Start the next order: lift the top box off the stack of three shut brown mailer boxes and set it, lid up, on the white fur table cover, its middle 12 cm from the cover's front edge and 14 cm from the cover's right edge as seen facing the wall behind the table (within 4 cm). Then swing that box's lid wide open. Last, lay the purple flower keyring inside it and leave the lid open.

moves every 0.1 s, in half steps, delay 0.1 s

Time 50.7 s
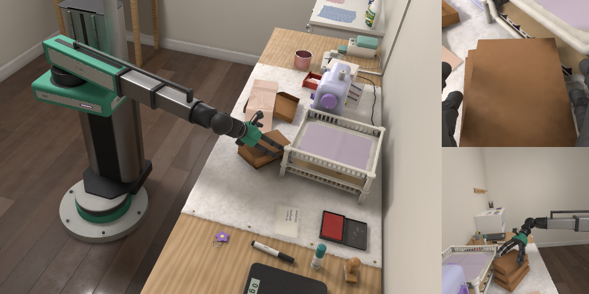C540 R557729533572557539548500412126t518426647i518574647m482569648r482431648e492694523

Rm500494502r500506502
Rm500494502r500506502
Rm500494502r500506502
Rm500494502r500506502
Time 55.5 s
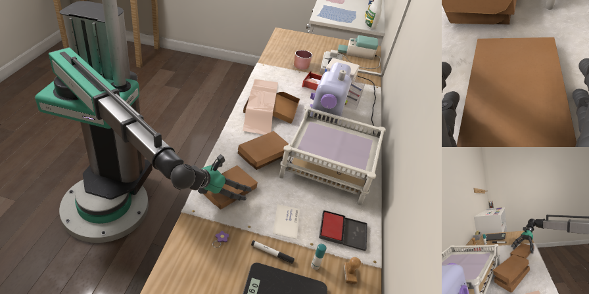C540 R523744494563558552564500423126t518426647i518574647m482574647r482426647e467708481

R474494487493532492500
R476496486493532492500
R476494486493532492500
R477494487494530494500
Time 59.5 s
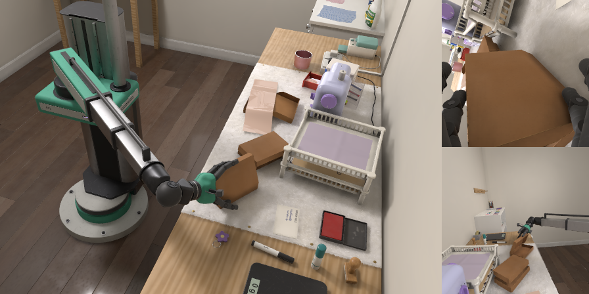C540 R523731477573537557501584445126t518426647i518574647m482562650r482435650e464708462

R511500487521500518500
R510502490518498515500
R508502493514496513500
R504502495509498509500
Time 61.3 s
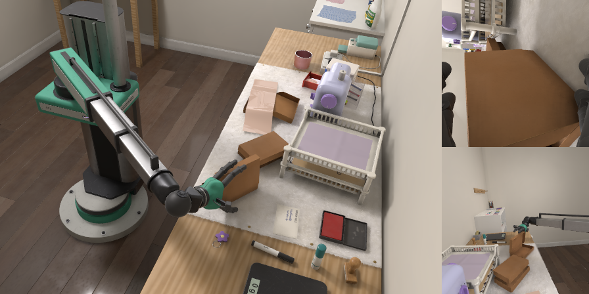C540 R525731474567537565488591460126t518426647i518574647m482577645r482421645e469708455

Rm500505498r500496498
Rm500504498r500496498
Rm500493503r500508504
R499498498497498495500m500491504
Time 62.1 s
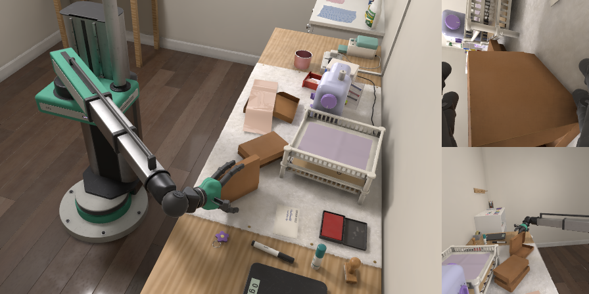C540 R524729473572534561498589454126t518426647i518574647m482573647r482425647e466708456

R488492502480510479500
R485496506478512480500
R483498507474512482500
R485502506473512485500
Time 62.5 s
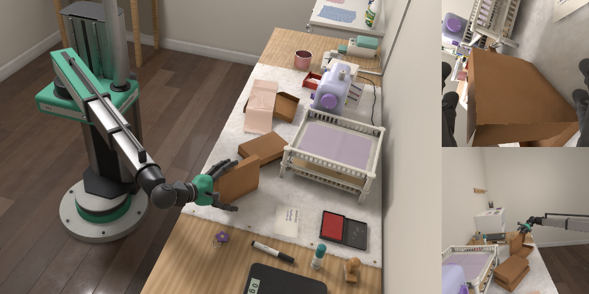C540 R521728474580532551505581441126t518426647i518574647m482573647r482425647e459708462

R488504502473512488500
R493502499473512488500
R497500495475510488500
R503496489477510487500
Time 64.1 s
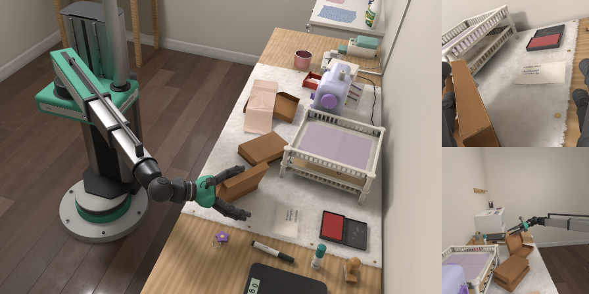C540 R531721458596520519512533406126t518426647i518574647m482573647r482425647e458708466

R527500469484500495500
R526504468483502498500
R526506468482502501500
R525510470483500502500
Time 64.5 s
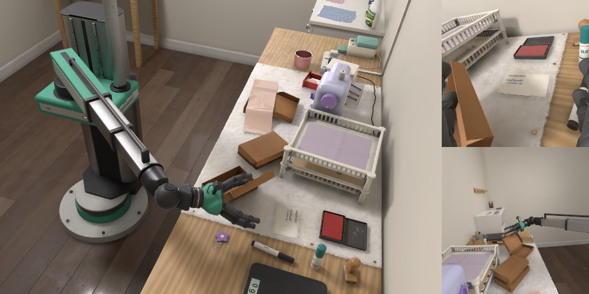C540 R537722450597521516512520403126t518426647i518574647m482573647r482425647e463709461

R526514472483500507500
R524518473484502509500
R520520478487502509500
R511516487
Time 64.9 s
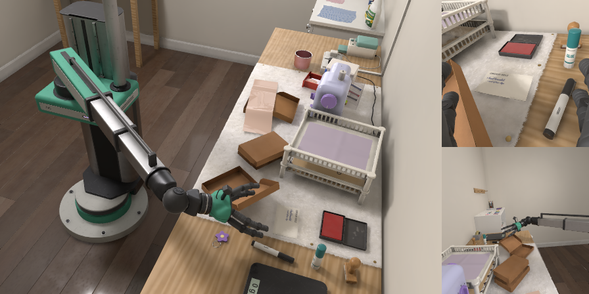C540 R542726445595528513510509401126t518426647i518574647m482573647r482425647e469708457

R504506495498500501500
hold
hold
hold
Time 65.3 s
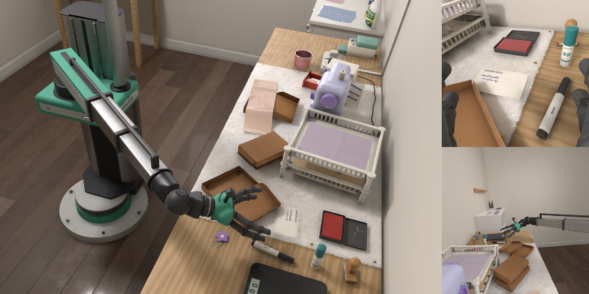C540 R542726444595529512510509401126t518426647i518574647m482573647r482425647e469709457

hold
R500494500e500494500
R500480500e500480500
R498464501e498466501
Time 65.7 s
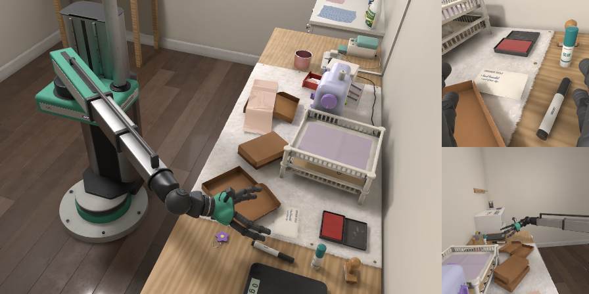C540 R542724444595528512510509401126t518426647i518574647m482573647r482425647e469707457

R498452501e498458501
R500448500e498456501
R502452499e500456500
R500462500e502456499
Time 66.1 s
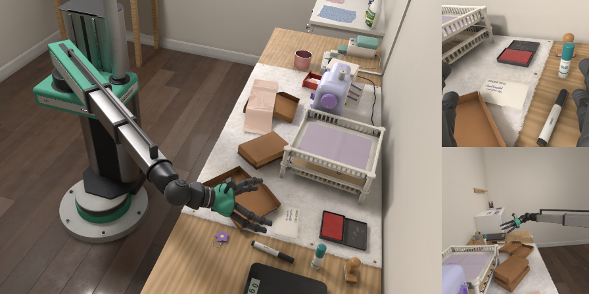C540 R542714444595528512510509401126t518426647i518574647m482573647r482425647e469697457

R500478500e500474500
hold
hold
hold
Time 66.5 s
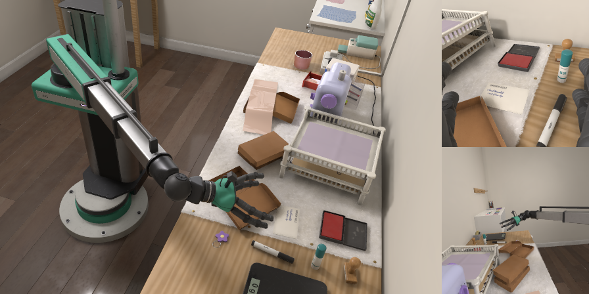C540 R542711444595529512510509401126t518426647i518574647m482573647r482425647e469694457

hold
R494506501502510504500t500506500i500494500m500494500r500506500
R486510503506522506500t500512500i500488500m500488500r500513500
R482512505508528507500t500511500i500489500m500488500
R484514504511530508500t500509499i500490499m500489499r500510499
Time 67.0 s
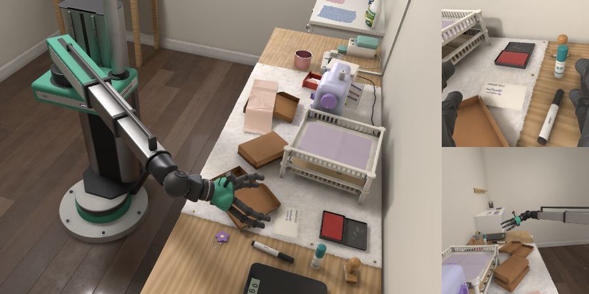C540 R541713444595530506502511401119t518432647i518567647m482567647r482432647e468694461

R484516504511532508500t500506500i500489500m500489500r500511500
R482516505511532508500t500505500i500489500m500489500r500511500
R480516504513534507500t500506500i500488500m500488500r500512500
R481514503512534505500t500507500i500489498m500488496r500511498
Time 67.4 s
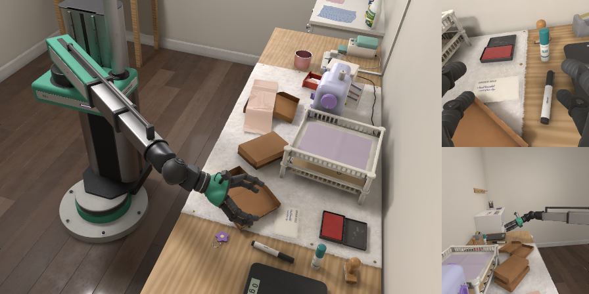C540 R537716445592536486478519404095t518443647i518554647m482553647r482446647e465694473

R481514503512534505500t500508500i500489493m500488491r500511493
R482516505512534505500t500508500i500488487m500487485r500512487
R482516505512534505500t500509497i500489486m500496493r500511486
R484516504514534504500t500509493i500496493m500496493r500504493
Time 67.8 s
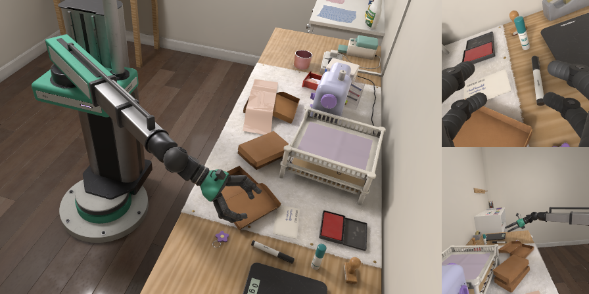C540 R532719445585541467454526415070t518452647i518538640m482536638r482462640e464694484

R483516502514534501500t500509490i500498496r500502496
R481516503514534501500t500508490r500501498
R484516504513536502500t500504494
R486516503513536502500t500503495
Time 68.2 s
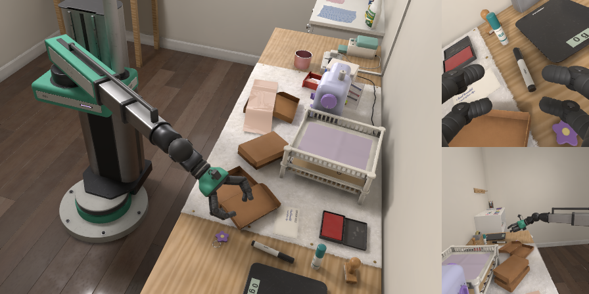C540 R528723445572548449432533435051t518465635i518532631m482532631r482468631e468694496

R483518502514534501500t500503496
R483520502514534501500t500502501i500495498m500495498r500505499
R483520502514534501500t500499501i500500499m500500499r500499500
R485520501516534500500t500501500i500499500m500499500r500501500
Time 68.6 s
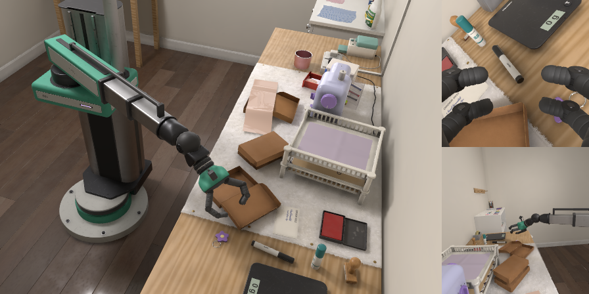C540 R524727445556554438417538459046t518468633i518530630m482530630r482470630e472694502

R485520501516534500500t500501497i500502501m500502501r500498501
R484522500516534500500
R485522501516534500500r500499500
R485524501517534502500
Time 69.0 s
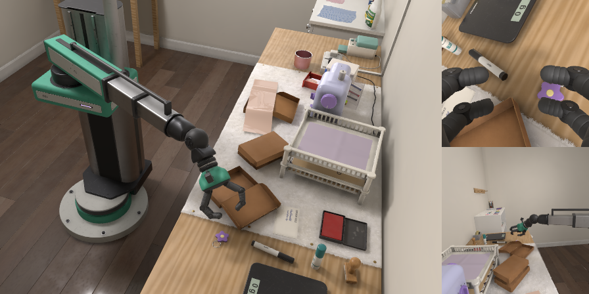C540 R520732445539562432410541485047t518468631i518531631m482531631r482469631e478694504

R487528501519532501500
R487528501521530500500
R487530501522530502500
R488530500522528502500
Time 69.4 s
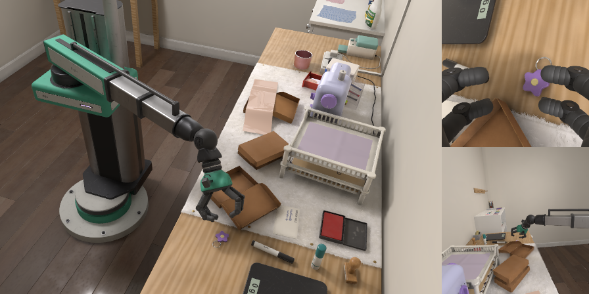C540 R516738446523572434410541513047t518468630i518531631m482531631r482469630e484694502

R490526499521526500500
R490524499521522500500
R489520497518516499500
R494512497
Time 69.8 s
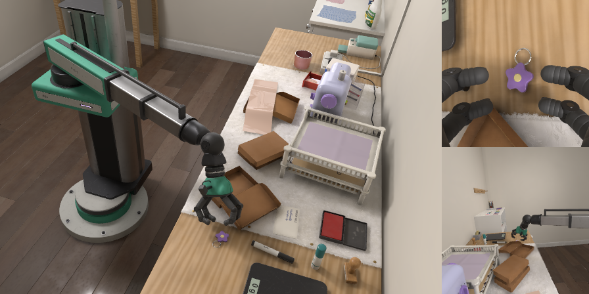C540 R514743446512580442414537534047t518468630i518531631m482531631r482469630e488694498

hold
R500500500501500502500
hold
R500500500
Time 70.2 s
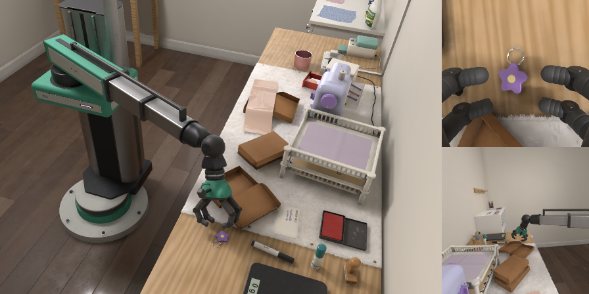C540 R513745445510583445415536538047t518468630i518531631m482531631r482469630e488694496

R501502497503500501500
R509516491515500503500
R515528482528500505500
R516532480532500505500
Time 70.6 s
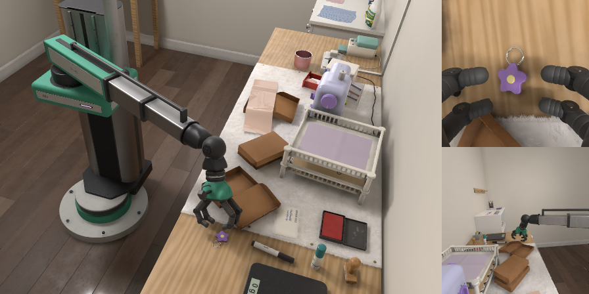C540 R513746445509585449414533540047t518468630i518531631m482531631r482469630e489694493

R515528485535500506500
R509524488535500506500
R507520492535498506500
R504514495532498505500m500501501
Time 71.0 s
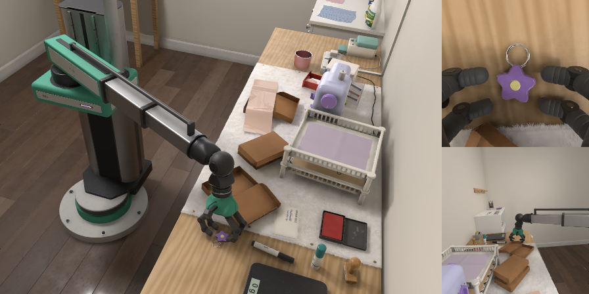C540 R516753442505596472413518546047t518468630i518531631m482531630r482469630e495694477

R504512495528500505500m500502502
R504508495525502504500m500502503
R504504498520502503500
R504502498512500500500m500502504
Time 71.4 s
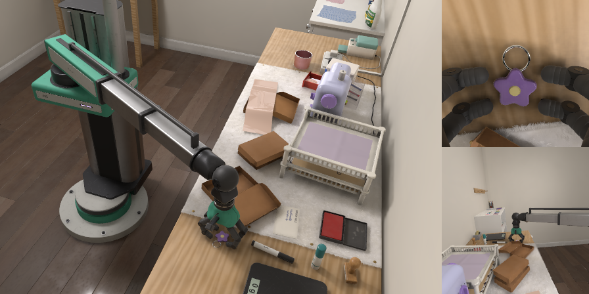C540 R516755442501600495413503549047t518468630i518531630m482531629r482469630e499694463

Rm500502503r500499501
Ri500500501
Rm500502502
Rt500503500i500496501m500497501r500504500
Rt500511501i500488501m500488501r500512501
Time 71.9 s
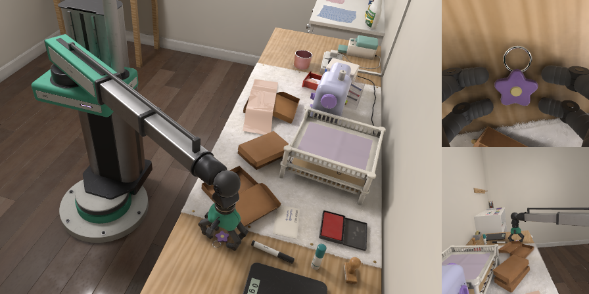C540 R516755442500600501413500548047t518468630i518532630m482531630r482469630e500694459

Rt500513500m500488500
Rt500511500i500488500m500488500r500512500
Rt500507500i500495500m500495500r500505500
Rt500493500i500495500m500501500r500499500
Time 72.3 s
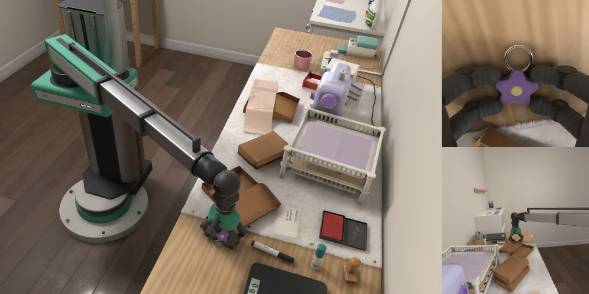C540 R517755442500600501413500548023t518481631i518520630m482521631r482480631e500694460

Rt500495499i500497499m500496498r500504498
Rt500498498i500494497m500492496r500508496
Rt500504498i500491496m500489496r500512495
Rt500504498m500489496
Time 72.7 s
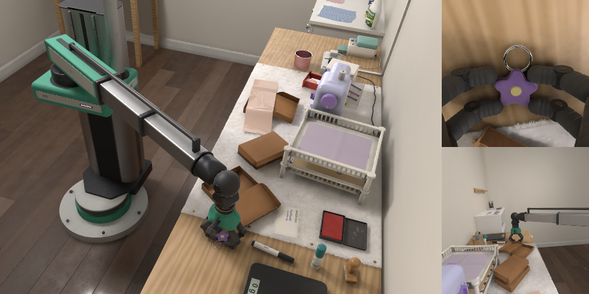C540 R517755442500600501413500549025t518478629i518519630m482520630r482479630e499694460

Ri500491496
hold
hold
R500498500
R500492500t500501500e502490504
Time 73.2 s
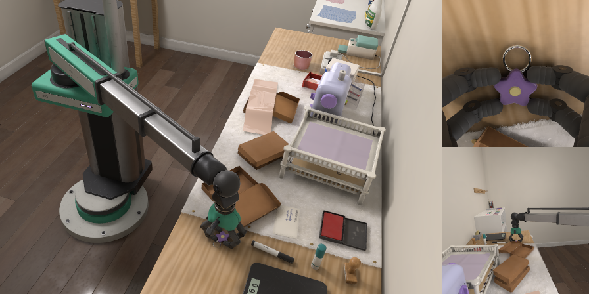C540 R517755442501600501413500548022t518480628i518518630m482519630r482479631e499694460

R500486500e501486502
R500488500m500491495e501490502
hold
hold
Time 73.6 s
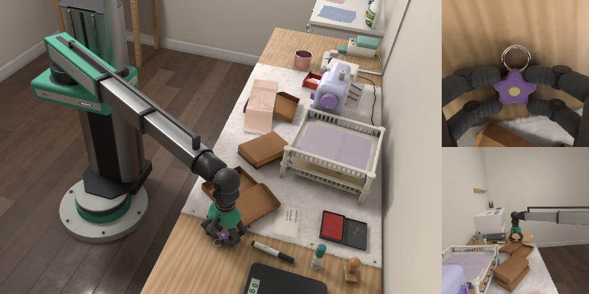C540 R517753442501600500413500549022t518479629i518518630m482519630r482478631e499692460

R498500501488496500500m500491496
R498498501477492496500
R499494503472490495500t500502499
R499490503469488494500r500514493
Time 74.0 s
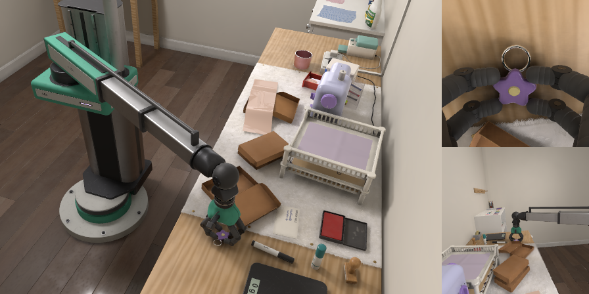C540 R517753441503599487410509544022t518479629i518518630m482519630r482478631e497692468

R500486504467488493500i500493497
R499480503465488494500
R499476503465488494500
R500472504465488494500
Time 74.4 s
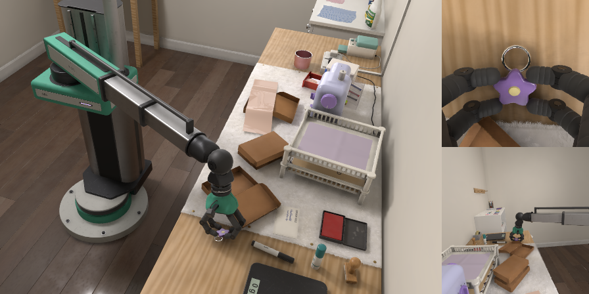C540 R517749441509593465408521533022t518479629i518518630m482519630r482478631e494692478

R500466509465486494500
R501462513465486494500
R501460522466484496500
R504460532465482499500
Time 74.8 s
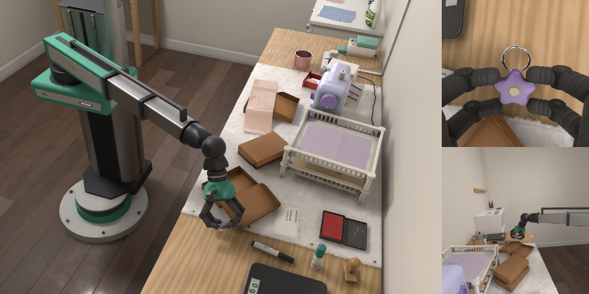C540 R517740444519579442406532513022t518479629i518518630m482519630r482478631e487692496

R503458544467480502500
R506460556471480505500
R508462573473478508500
R510468586474476512500
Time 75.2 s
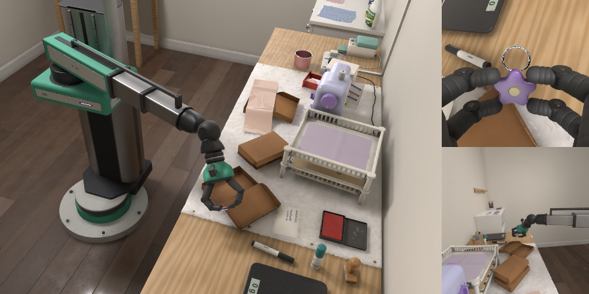C540 R519731456527565428405529491022t518479629i518518630m482519630r482478631e483692515

R510476597477476517500
R511488603483476519500
R512504605492476523500
R512518601503478526500
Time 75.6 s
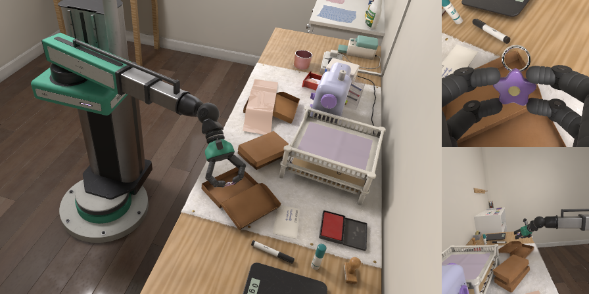C540 R521728478531559426405513470022t518479629i518518630m482519630r482478631e481692537

R510534581513482525500
R508546560522484524500
R507552537528488521500
R505550525533494518500
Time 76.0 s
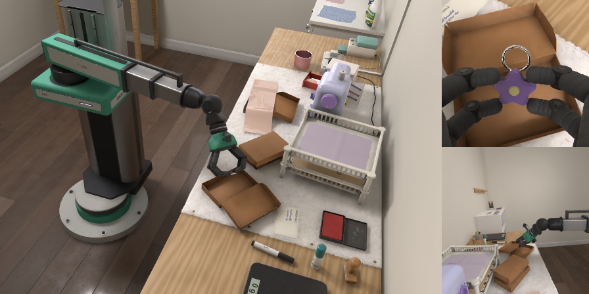C540 R523736492528572437408501460022t518479629i518518630m482519630r482478631e483692543

R502548512535496517500r500514492
R502542504535498517500
R502538499536500517500
R502534499536500517500
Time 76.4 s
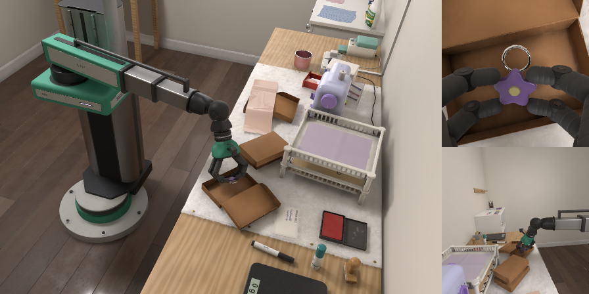C540 R523746495519589458409500458022t518479629i518518630m482519630r482478631e489692535

R501526497535500515500
R501520497534500516500
R501516497531500515500
R501512497529500511500
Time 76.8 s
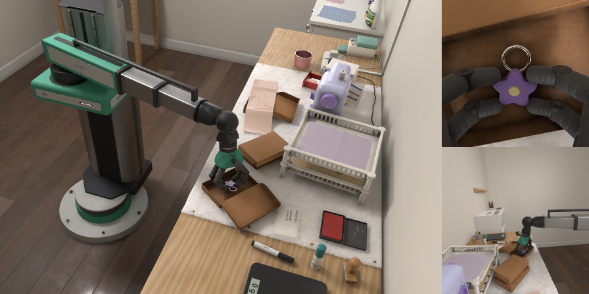C540 R523752495508598482409500458022t519479629i518518630m482519630r482478631e496692522

R502506499526500511500
R501504497522500511500t500501500
hold
R500500500
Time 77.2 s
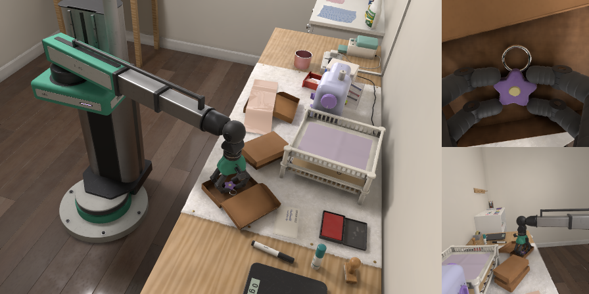C540 R523753495500600500409500458022t519480629i518518630m482519630r482478630e502692509

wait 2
Ri500494498m500493497r500511495
Ri500498499m500497499r500504499
Rt500499500i500501500m500501500r500499500
Rt500498500i500502500m500502500r500498500
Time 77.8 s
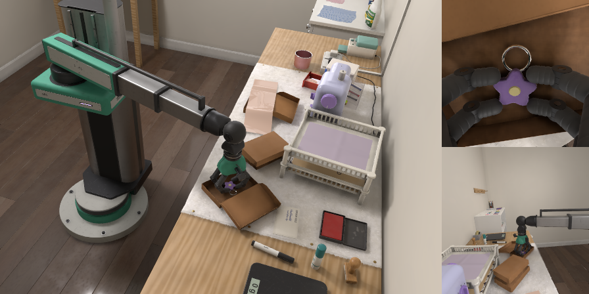C540 R523753495500600500409500458022t519480629i518518630m482519630r482478631e502692510

Rt500496500i500504500m500504500r500496500
Rt500495500i500505500m500505500r500495500
Rt500491501i500512500m500510500r500490501
Rm500509500r500490501
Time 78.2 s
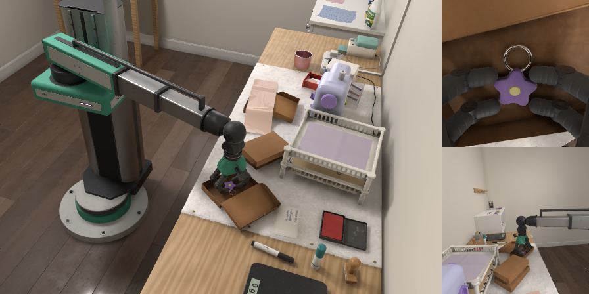C540 R523753495500600500409500458031t519475629i518522630m482524630r482474630e502692510

Rt500495501m500507500r500491501
Rt500498501m500505500r500493502
Rr500494502
Rm500503500
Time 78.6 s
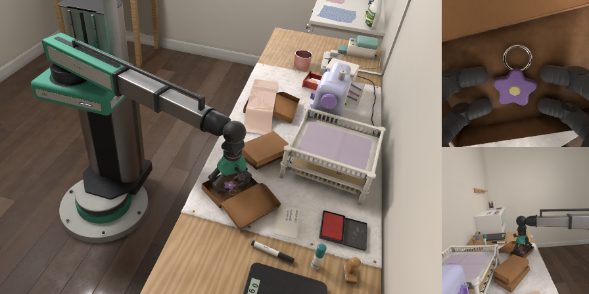C540 R523753495500600500409500458047t519468630i518532630m482532630r482467631e502692510

hold
hold
R501500502491500496500m500500501r500495503
R501498502479500491500
R501496502474500489500
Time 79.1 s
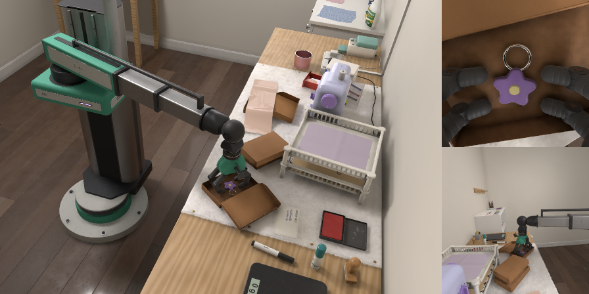C540 R523753495503600496409501458047t519468631i518532630m482534630r482467631e502692511

R501492502471500489500m500499501
R501488502468500488500r500495504
R501482502467500486500m500499501
R499476503466500484500m500499500r500497503
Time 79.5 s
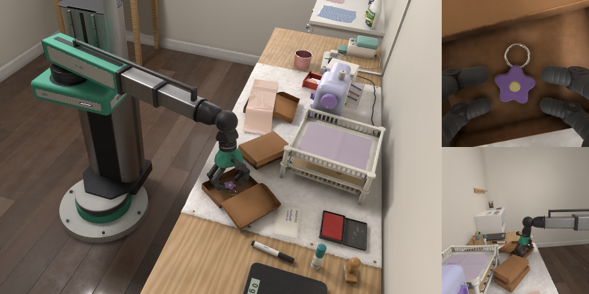C540 R523750495513595472409500458047t519468631i518532630m482533631r482463634e494692526

R498470501466500484500r500502499
R499466503466500484500r500505496
R498462505467500486500r500505496
R494458510467500486500
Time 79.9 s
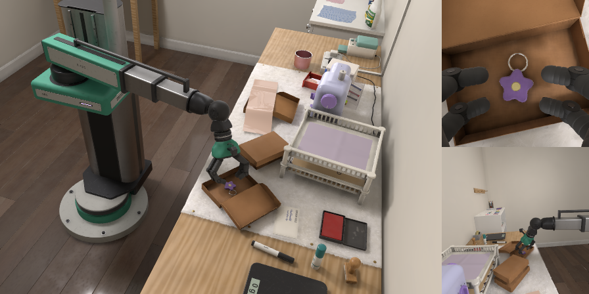C540 R523743495523583450409500458047t519468631i518532630m482532631r482467631e487692538

R492456518469500485500
R483454535469500485500r500501500
R476452552470500487500
R471454564473500488500
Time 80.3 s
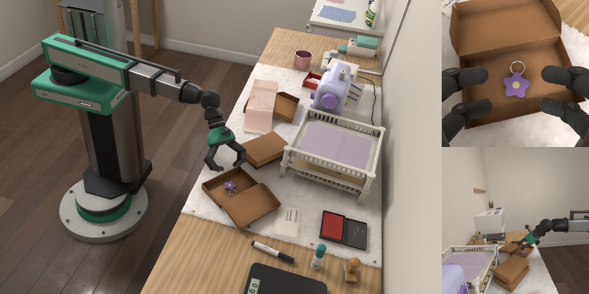C540 R521734500530569434409500458047t519468631i518532630m482532631r482468630e481692550

R469458569475500488500
R470460566478500489500
R473464558482500492500
R484478534488500495500
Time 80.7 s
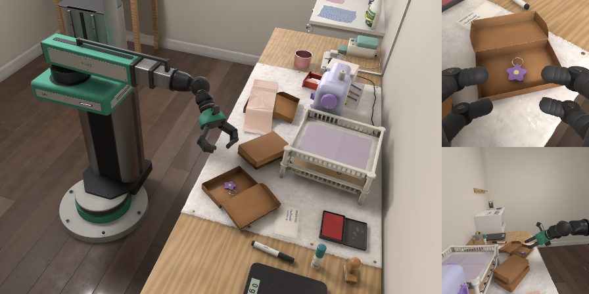C540 R514723516536552422409500458047t519468631i518532630m482532631r482468630e468692572

hold
R502500499
hold
hold
